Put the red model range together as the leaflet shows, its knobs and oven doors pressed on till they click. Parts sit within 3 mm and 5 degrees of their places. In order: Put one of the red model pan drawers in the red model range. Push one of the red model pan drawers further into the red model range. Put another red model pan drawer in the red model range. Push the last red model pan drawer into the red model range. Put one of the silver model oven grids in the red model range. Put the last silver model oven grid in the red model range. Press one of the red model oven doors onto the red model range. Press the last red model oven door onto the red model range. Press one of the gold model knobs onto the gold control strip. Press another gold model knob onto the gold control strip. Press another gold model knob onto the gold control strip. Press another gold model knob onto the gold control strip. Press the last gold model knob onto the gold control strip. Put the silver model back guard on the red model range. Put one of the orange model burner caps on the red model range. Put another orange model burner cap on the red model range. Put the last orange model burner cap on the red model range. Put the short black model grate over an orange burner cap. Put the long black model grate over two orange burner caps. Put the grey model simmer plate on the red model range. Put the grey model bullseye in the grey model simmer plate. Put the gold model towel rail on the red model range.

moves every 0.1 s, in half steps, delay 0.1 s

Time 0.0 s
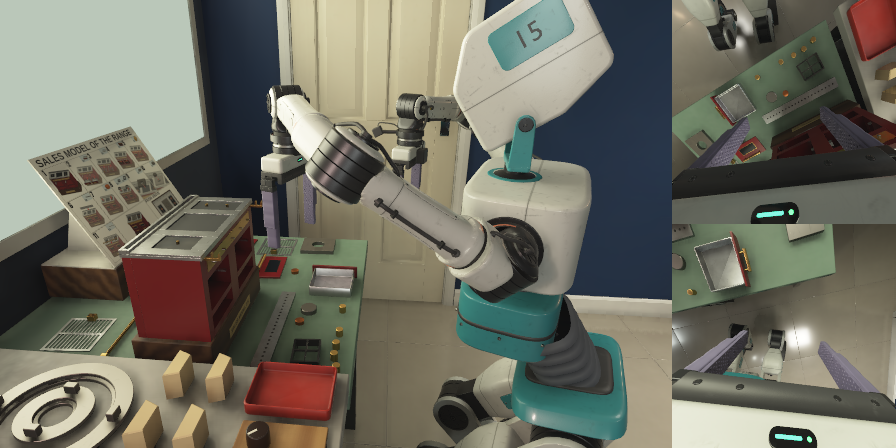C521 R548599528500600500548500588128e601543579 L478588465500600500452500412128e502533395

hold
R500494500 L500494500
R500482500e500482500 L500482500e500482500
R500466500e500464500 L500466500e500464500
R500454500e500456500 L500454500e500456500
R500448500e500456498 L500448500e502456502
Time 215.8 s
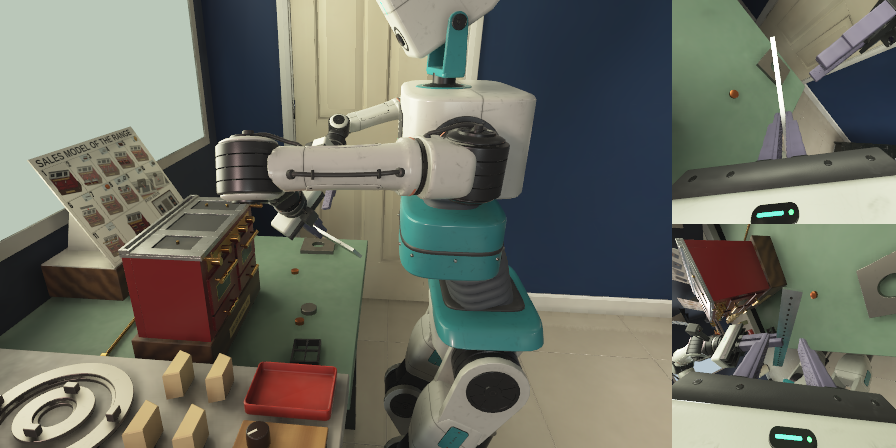C521 R490595533479561424555572542052e575536600 L491608511531567568559431541007e470534396

R503488510506498500500 L500484500500502502500
R508472523512496505500 L498464498500502504500
R517452545527492510500 L490436493499504508500
R526438566545488515500 L481414489499508512500
R531428576557482516500 L467404480497512516500
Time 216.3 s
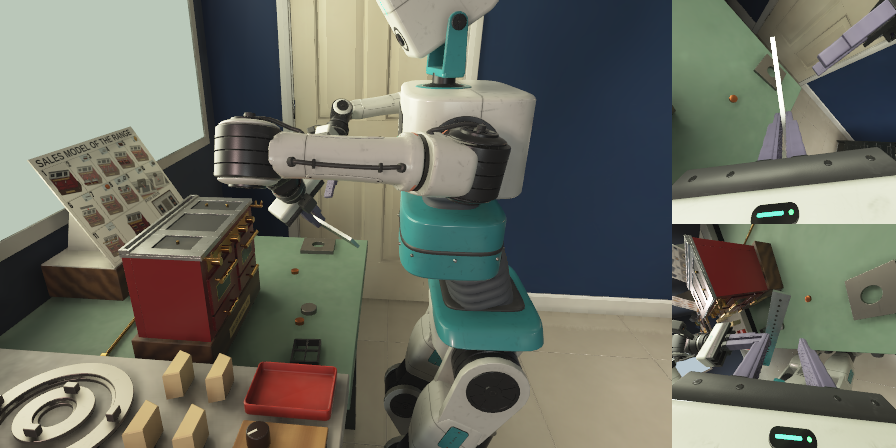C521 R492587540478571433549567556052e579535599 L489597510529569566564434540007e471528395

R533422578561478514500 L454404473497512518500
R533422574561474510500 L438410468497512518500
R533426568562472508500 L430420463497516520500
R528436558562472504500 L423430457497516522500
R523446548556474500500 L415438454495516522500
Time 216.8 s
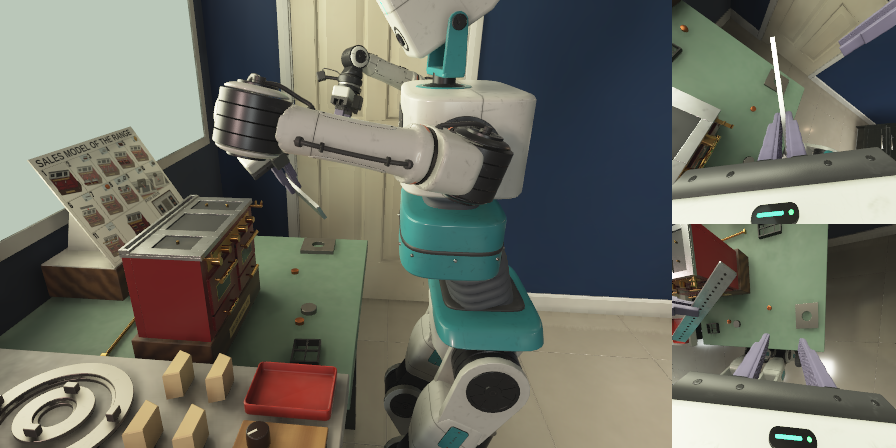C521 R501567560478595478526528593052e581534599 L474573501525576560579448533007e474517388

R514466531542480497500 L409448450495518522500
R507486517526486496500 L407454450495518522500
R502496506514492497500 L405462447495518522500e503484508
R500498502 L404470445493520522500
L400478445492520524500
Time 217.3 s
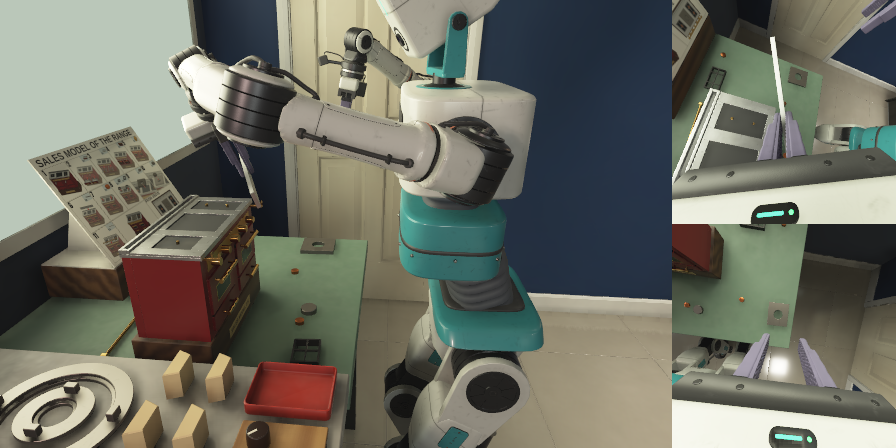C521 R504560566481598503513500599052e570533601 L449560487518583552593467520007e475512388

L398484445490520523500
L398494443490522523500
L398504443490524525500
L402526443486528527500
L415546450484530527500
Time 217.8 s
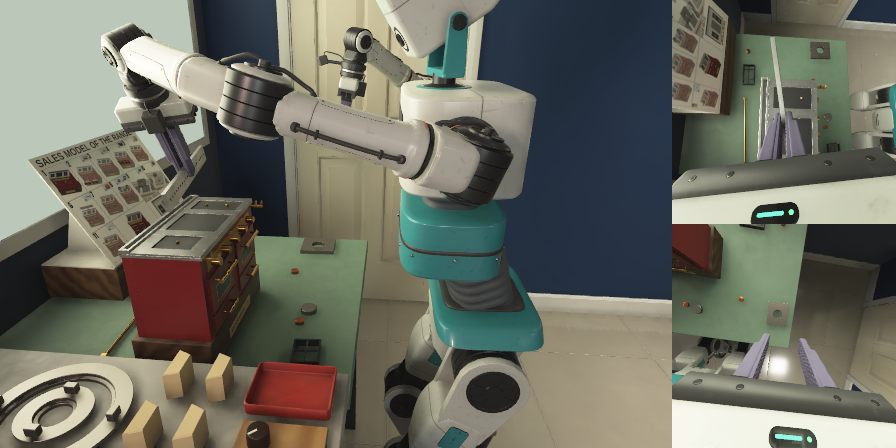C521 R504560566481598503513500599052e570533601 L421557471510590542599490500007e474512398

L448556470489520517500
L479554491495508508500
L494542498
L500526500
hold
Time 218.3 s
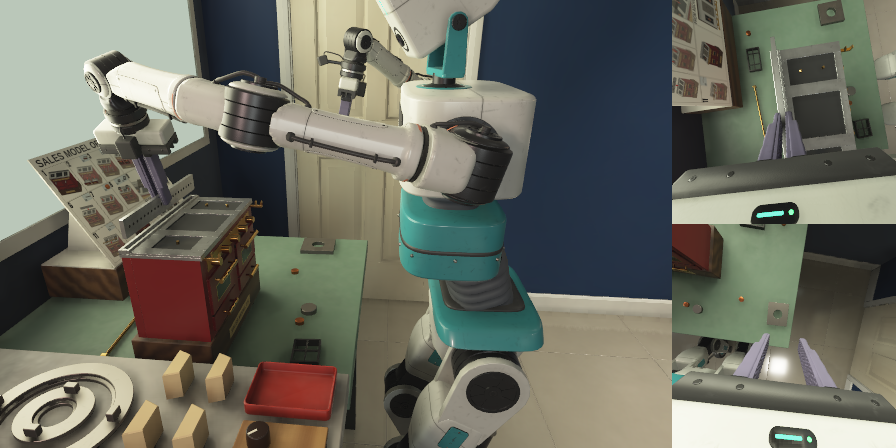C521 R504560566481598503513500599052e570533601 L412570466505594535599500487007e472518404

L500502500
hold
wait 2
L500502500
hold
L500506500500500502500
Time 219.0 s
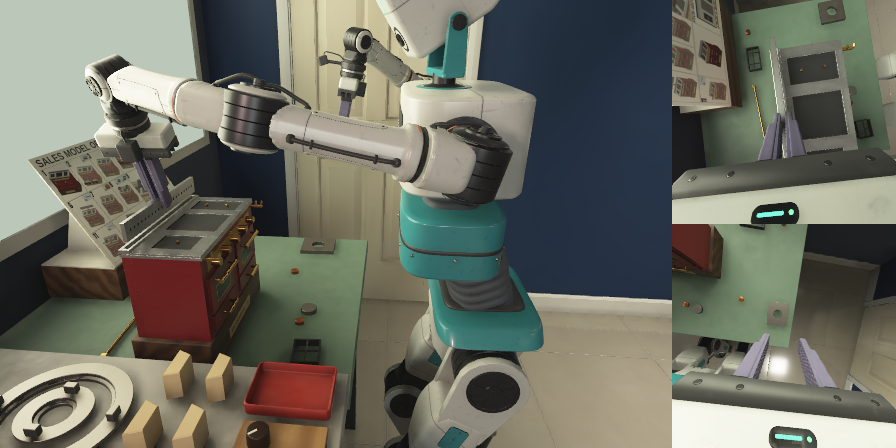C521 R504560566481598503513500599052e570533601 L412571466505594535599500487007e472519403

L498508500
L498508500
L500510500
L502510500
L500510498
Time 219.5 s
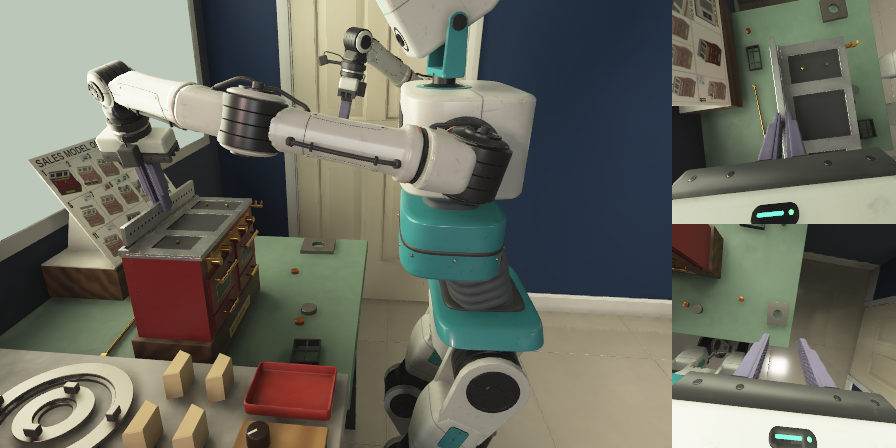C521 R504560566481598503513500599052e570533601 L412574466504594535599500487007e472520402

L500510500
L500500500500500500500
hold
L500498500
hold
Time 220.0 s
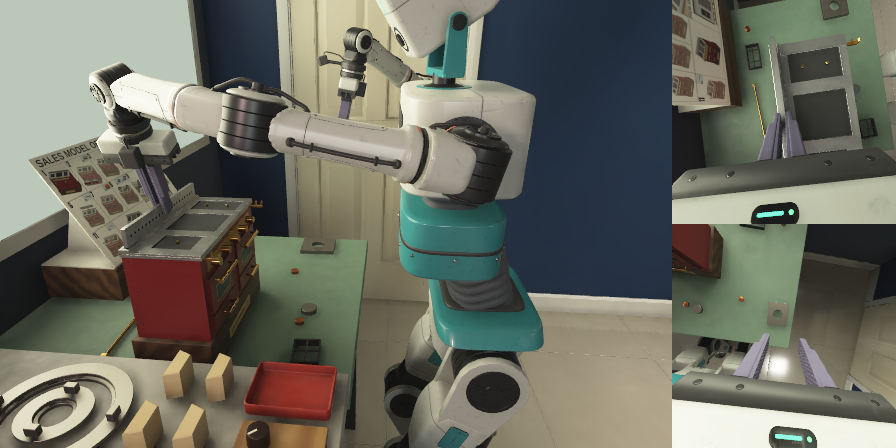C521 R504560566481598503513500599052e570533601 L412574466504594534599501487007e472520402

hold
hold
hold
L502494500
L502492500
L500494500500500498500
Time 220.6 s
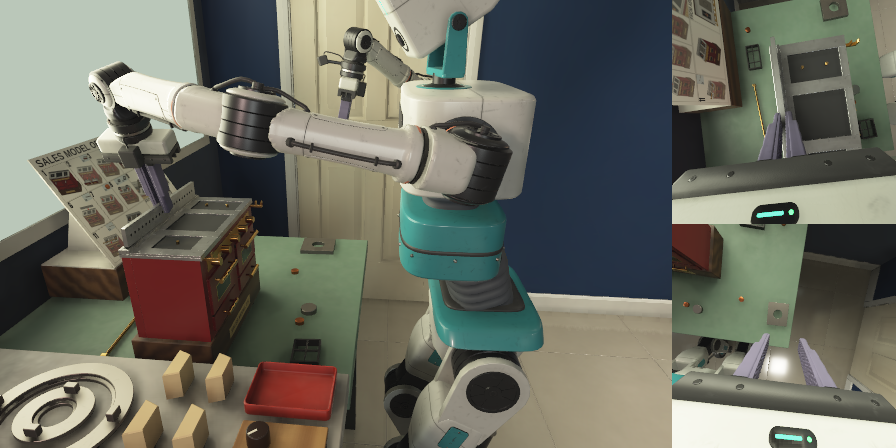C521 R504560566481598503513500599052e570533601 L412573466504594534599501487007e472520402

L496498500
hold
hold
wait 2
L500500500
L500504500502498500500
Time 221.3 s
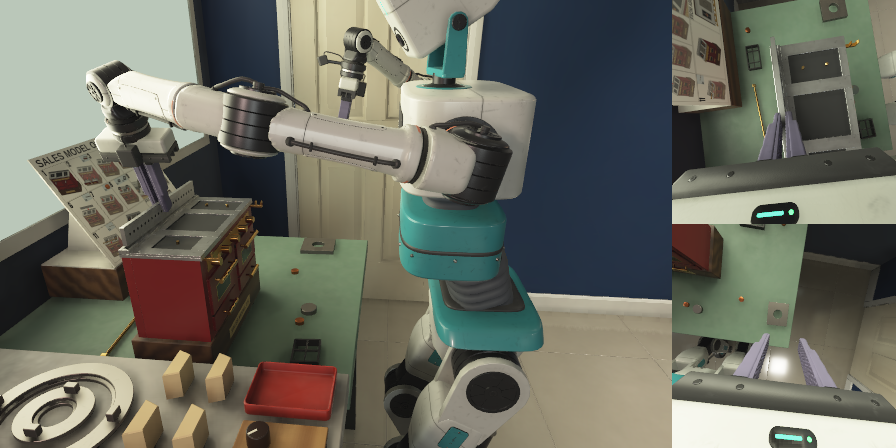C521 R504560566481598503513500599052e570533601 L412573466505594534599500487007e472520403

L500508500
L500508500
L500512500
L500516500
L500500500
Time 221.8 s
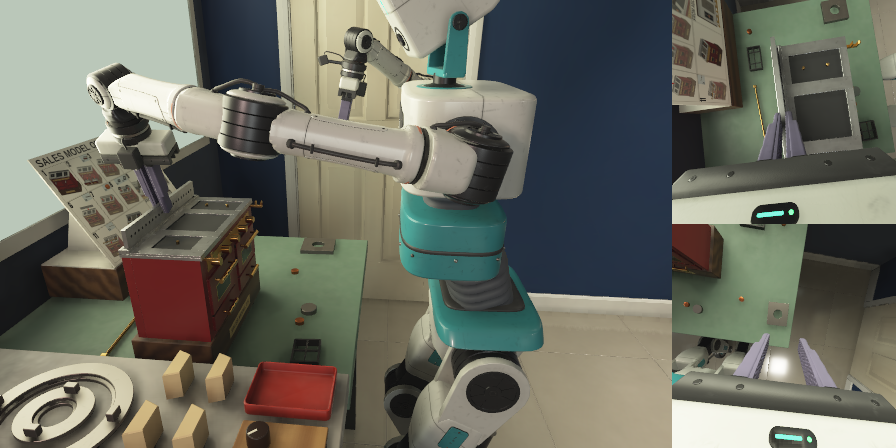C521 R504560566481598503513500599052e570533601 L412574466504593536599501488007e472520402

hold
hold
L500500500
hold
hold
L500496498
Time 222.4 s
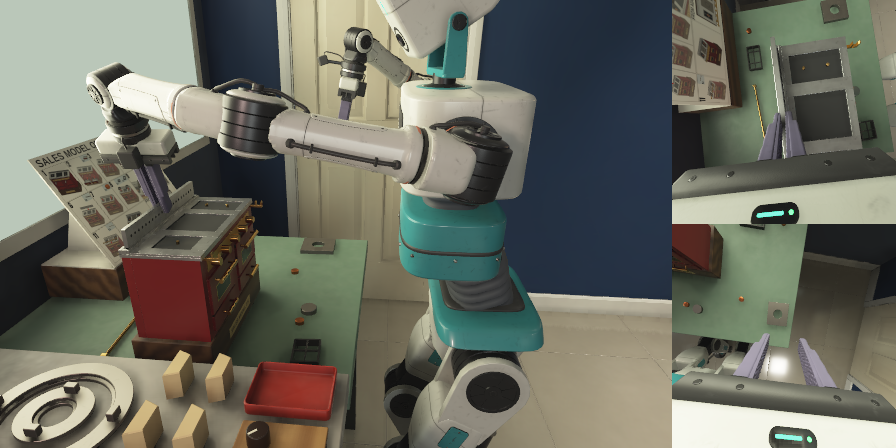C521 R504560566481598503513500599052e570533601 L412574466504593535599500488007e472520402

L500492498
L502492498
L506496500498502500500
L504500500
hold
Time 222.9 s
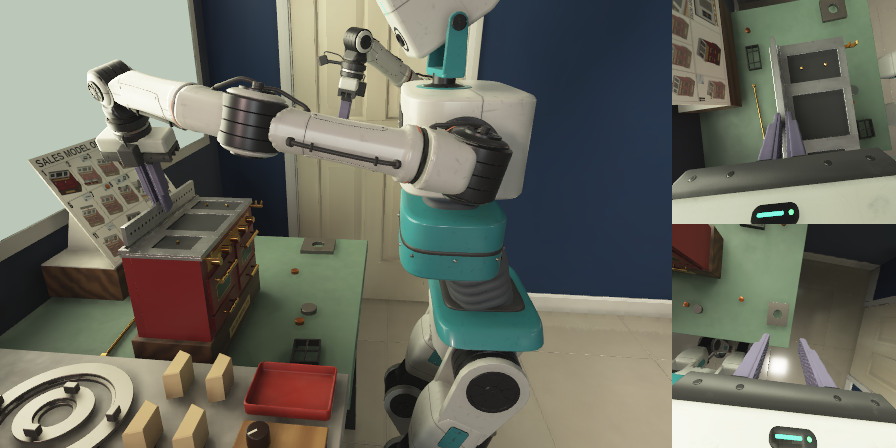C521 R504560566481598503513500599052e570533601 L412573466505594534599500487007e472519402

hold
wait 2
L500502500
L500504498502500500500
L500506498
L500508500
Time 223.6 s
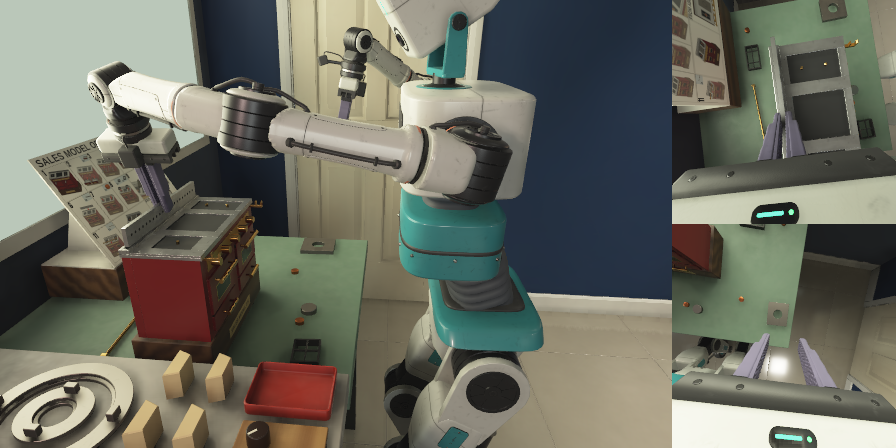C521 R504560566481598503513500599052e570533601 L412574466505594535599500487007e472520402

L502512502
L500500500
hold
hold
hold
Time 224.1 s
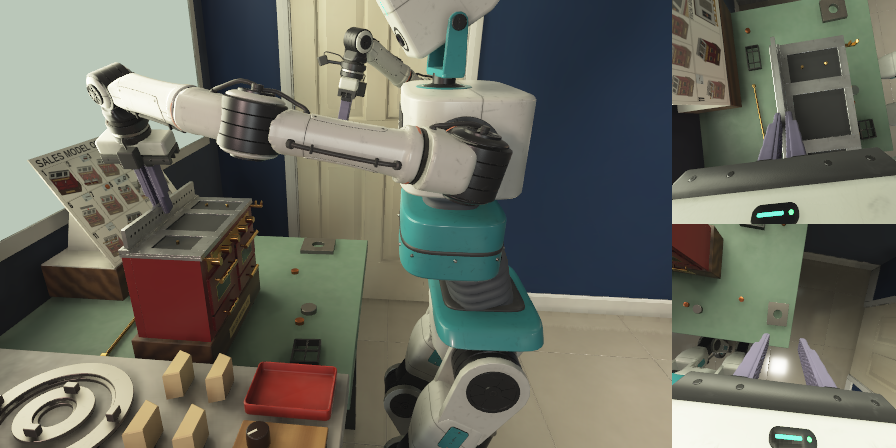C521 R504560566481598503513500599052e570533601 L412574465505593535599500487007e472520401

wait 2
L502494500
L502490502
L500492504
L500498506
hold
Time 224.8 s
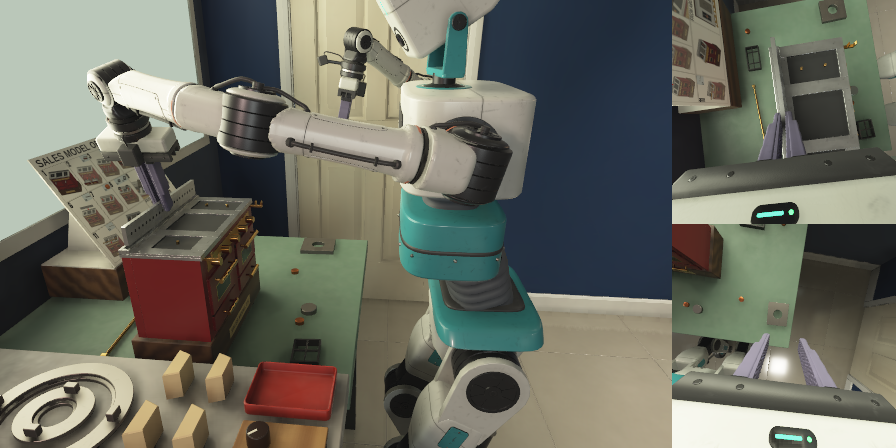C521 R504560566481598503513500599052e570533601 L412573466505594535599500487007e472519402

hold
L500500500
hold
hold
L500500498
L500502498
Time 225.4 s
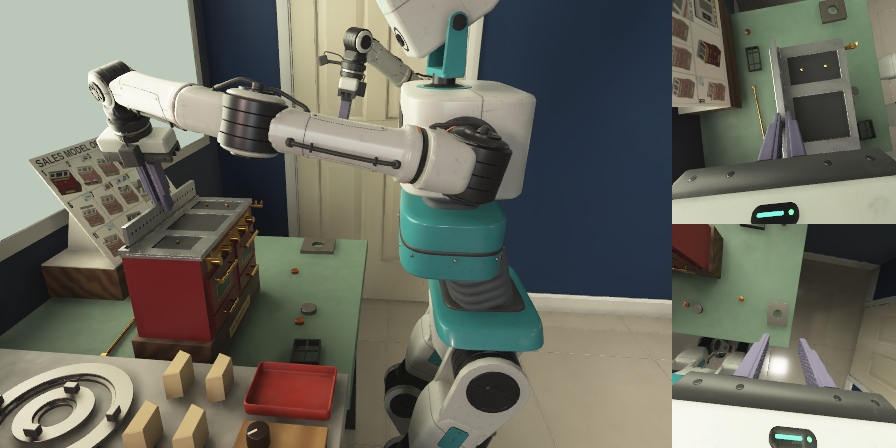C521 R504560566481598503513500599052e570533601 L412573466505594535599500487007e472520403

L500506500
L500508500
L498510498
L498514498498500500500
L500500500500500500500
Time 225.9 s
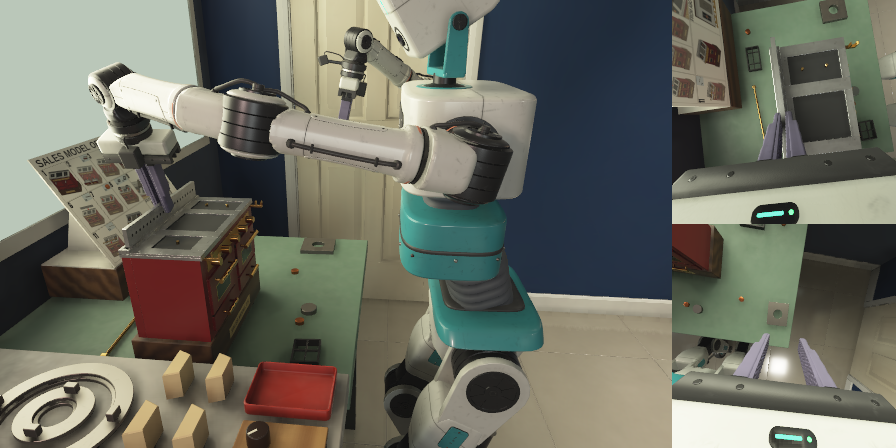C521 R504560566481598503513500599052e570533601 L412574466504593535599500487007e472520402

hold
hold
L500500500
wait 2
L500494500498500500500
L500492498
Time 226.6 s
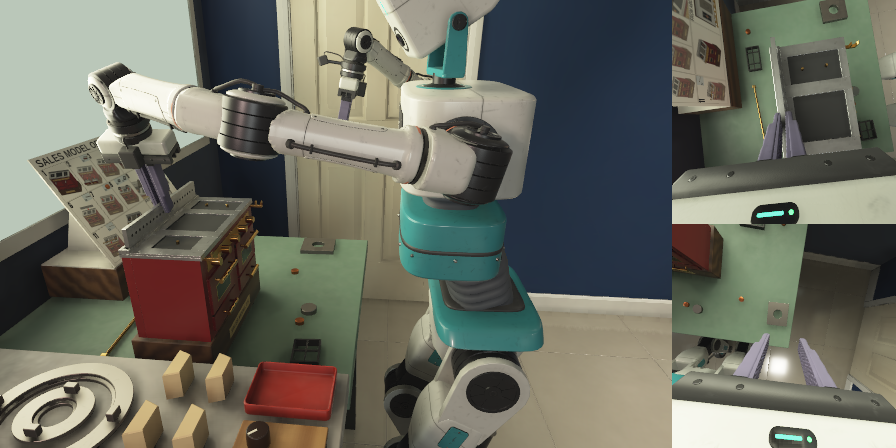C521 R504560566481598503513500599052e570533601 L412574466504593535599500487007e472520402

L498494496
L498498494
L498500494
L500500498498500500500
L500498500
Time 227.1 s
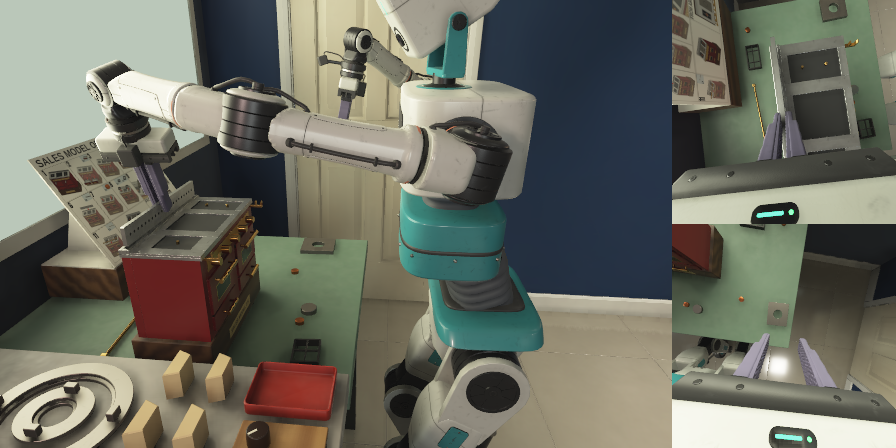C521 R504560566481598503513500599052e570533601 L412573465504594534599500487007e472520402

hold
hold
L500500500
L500502500502500500500
L500506500
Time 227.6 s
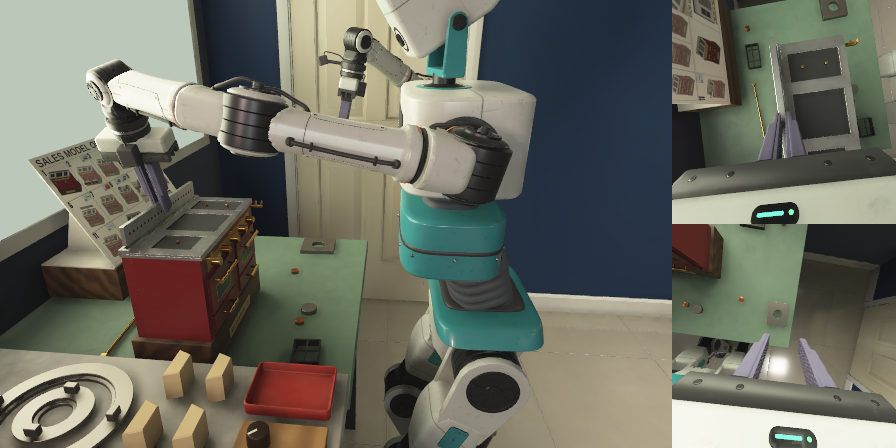C521 R504560566481598503513500599052e570533601 L412573465504594534599500487007e472520403

L500508500
L500508500
L500508500502500500500
L500510500
hold
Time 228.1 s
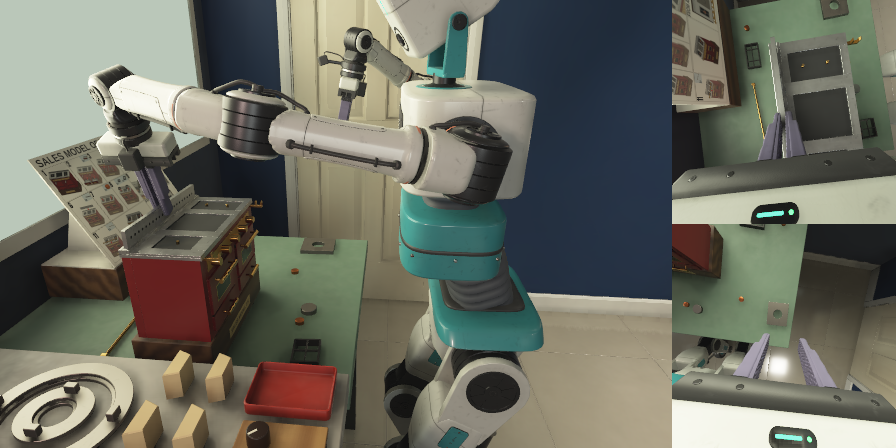C521 R504560566481598503513500599052e570533601 L412576466504594534599500487007e472520402

L500502498
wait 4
L500504498
L500508498
L500510498
hold
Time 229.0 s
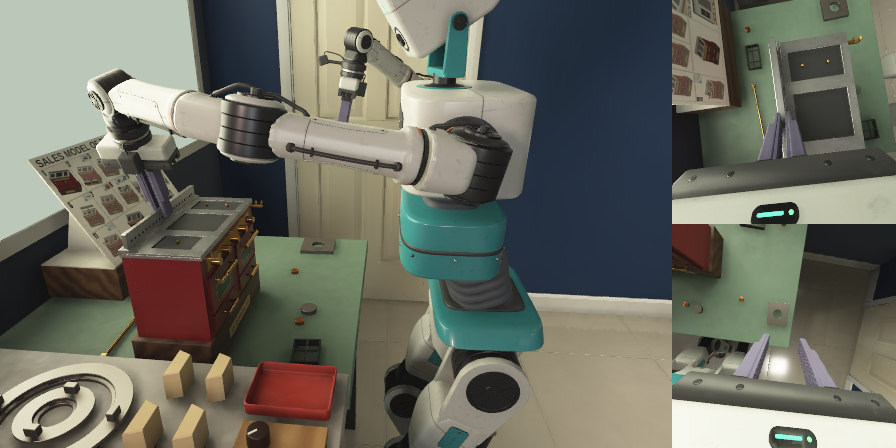C521 R504560566481598503513500599052e570533601 L412576466504593536599501487007e471521401

hold
L500502498
L500504498
hold
hold
L500498500500500500500
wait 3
L500500500500500500510
L500500500500500500507
hold
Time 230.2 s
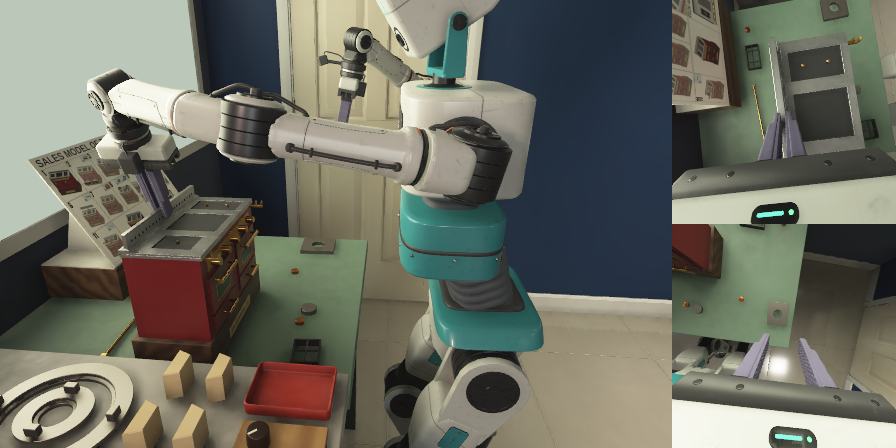C521 R504560566481598503513500599052e570533601 L412576466504593536599500487007e471521401

hold
hold
hold
L500498498
L500494496
L499484492498500500500
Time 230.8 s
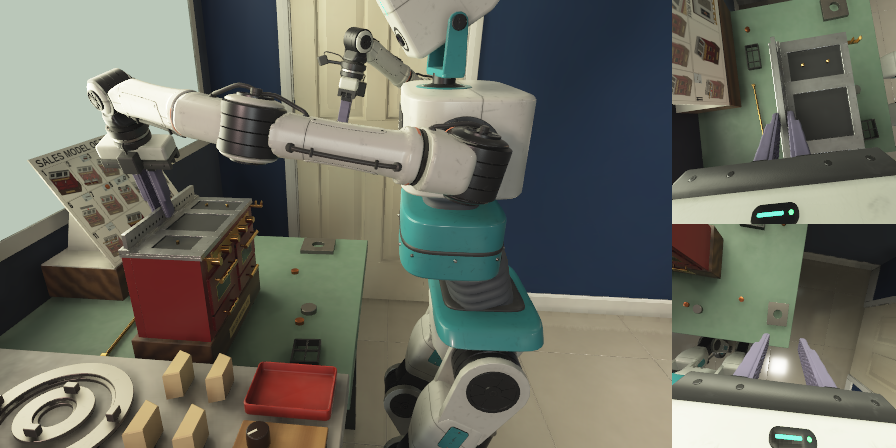C521 R504560566481598503513500599052e570533601 L412576465504593536599500487014e472521401

L499468486
L499458484
L499462486
L499474490
L498488496
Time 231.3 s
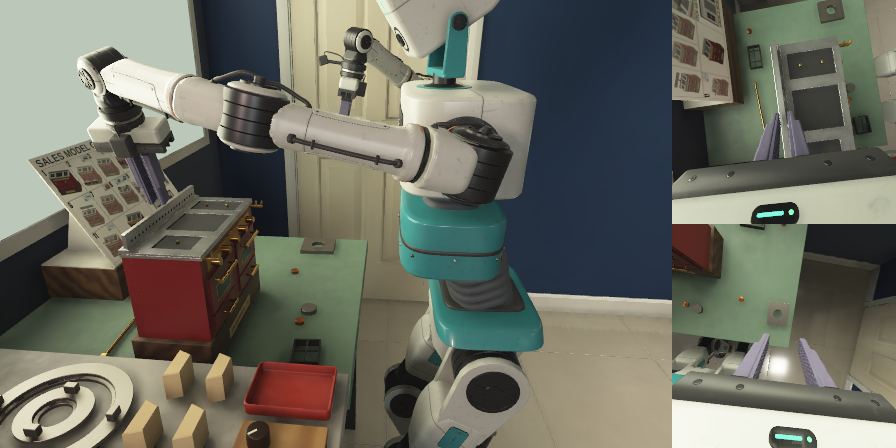C521 R504560566481598503513500599052e570533601 L411567462504594535599500487014e472518401

hold
hold
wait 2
R498500498
R494500494498498500500
R491500489
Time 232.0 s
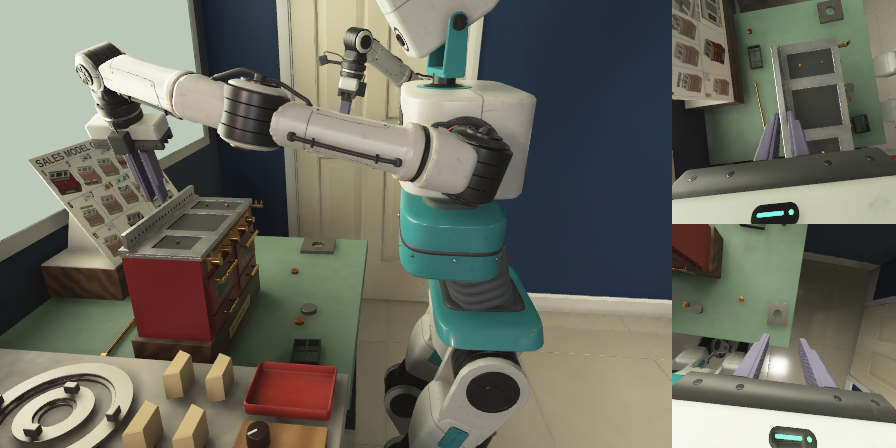C521 R504560566481598503513500599052e570533601 L411566461504594535599500487014e472517401

R485500487496496500500
R481500483496496502500
R479500481496496502500e484494499
R477498478496496500500e478490498
R477494478496496500500e480482499 Le502498498
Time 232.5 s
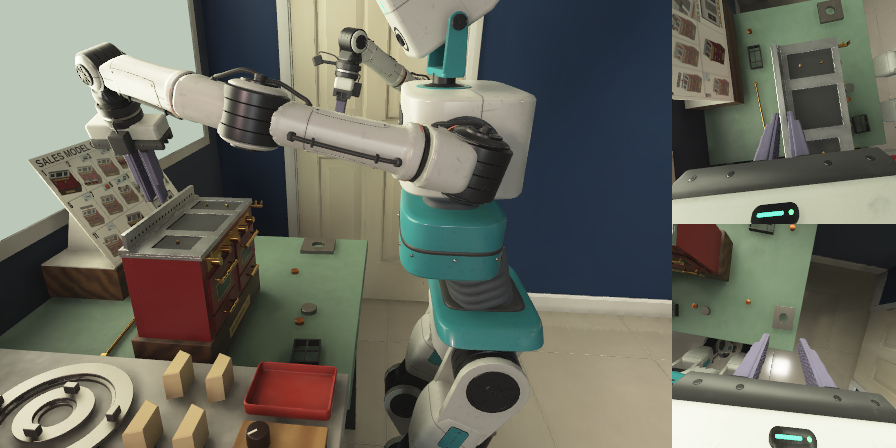C521 R500560562480598499509503600052e565532601 L411566461504594535599500487014e472517401

R477494478498496500500e484480499
R475492480498496500500e482472497
R477492484500498500500e482468495
R479492489e488470495
R482490493502502500500e490470495
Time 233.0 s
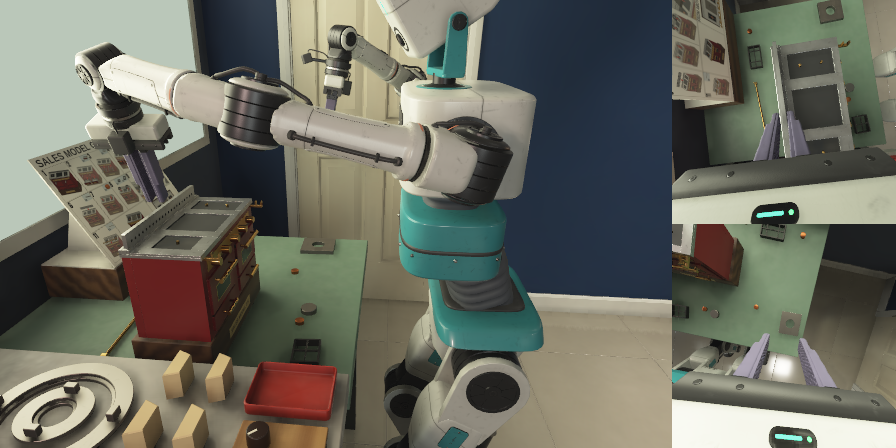C521 R493559557481598496506505600052e560525600 L411566461504594535599500487014e473517401

R484490499504504500500e492468493
R486490503504504500500e500468494
R490490505504504500500e503468492
R491490507504506502500e506476494
R493492508e506480494
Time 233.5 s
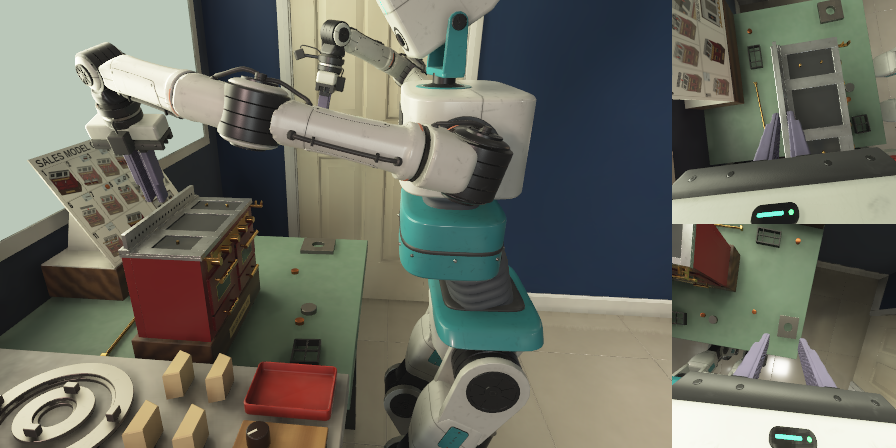C521 R489556556481598500509502600052e558516598 L411566461504594535599500487014e473517401

R495494508502504500500e506484496
R498496506502504500500e504488496
Re504494498 L500500500
hold
hold
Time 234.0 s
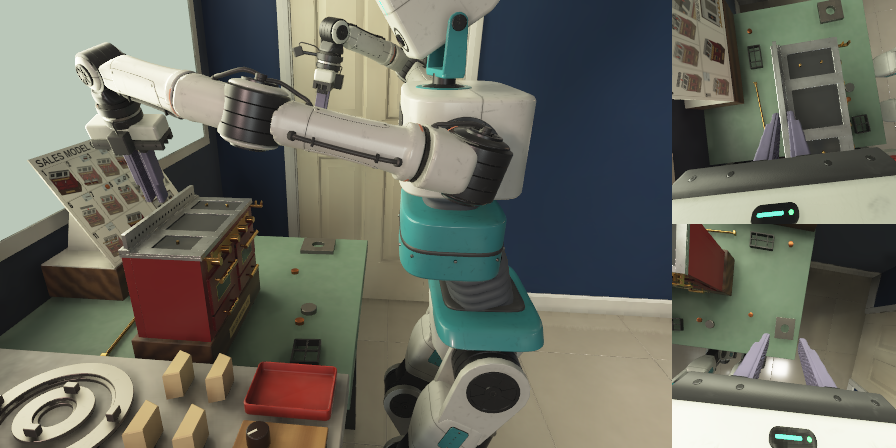C521 R488554558480598502513500599052e559513597 L411566461504594535599500487014e473517401

hold
R496512494500494498486 L509498489496492500500
R493528483502488496500e480506501 L522496473494484500500
R486552469502484494500e466508500 L540492449492478501500
R481574455503482492500e456500495 L557490428490474501500
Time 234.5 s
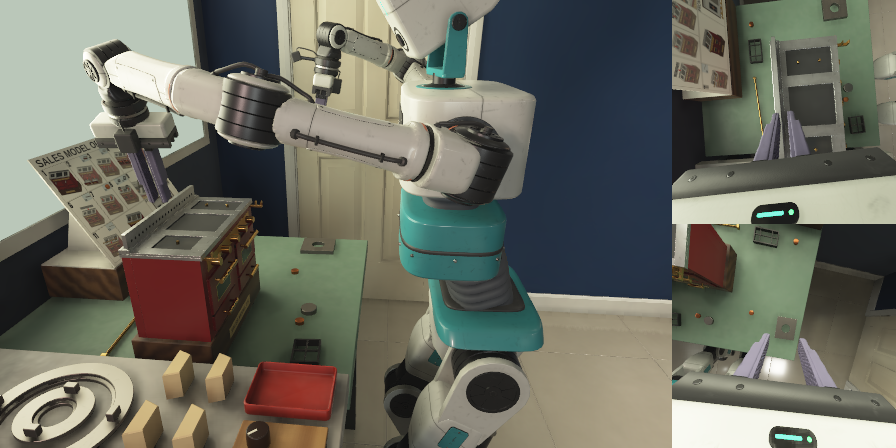C521 R487559556482598502507499600052e558513597 L415566457501595532600500495014e473515396

R478588446503480492500 L570484415490472499500
R474594444500480494500 L576484409490472499500
R474600444500480494500 L579484405490474499500
R474602444500480494500e426492473 L579484405490474499500
R474602444500482494500e420496468 L579484405490474499500
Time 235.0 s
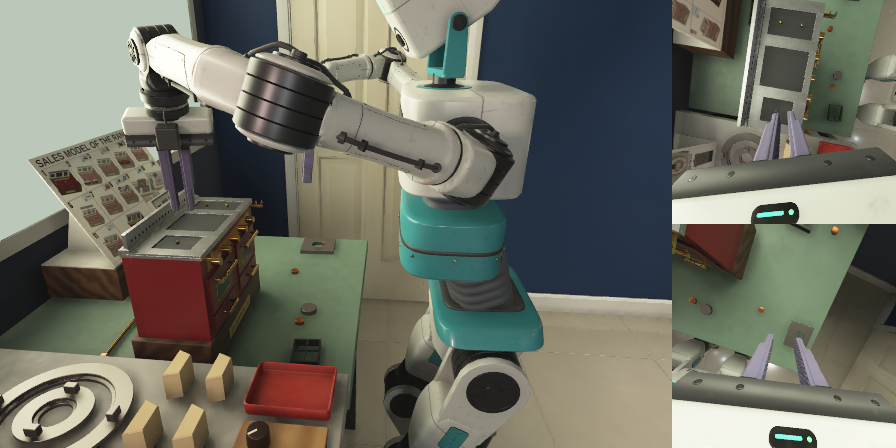C521 R480585541490600502488497599038e542511594 L435562433492597522598503521014e486509365

R476602446498482494500e418508464 L581484405490474499500
R476604446498482494500 L581482405490472501500
R475604450498482496500 L579482403490472501500
R479602456498482496500e430554465 L577484405492472501500
R483600463498482496500e440564468 L572484411492470503500
